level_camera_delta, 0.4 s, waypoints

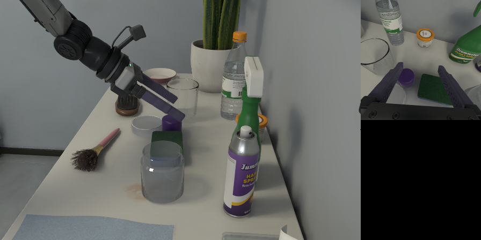R -8 299 662, 78 61 14, 18 0 -98, 80. Camera 388, 1 45 89, 100 -1 0

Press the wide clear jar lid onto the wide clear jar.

R389517529499481502500
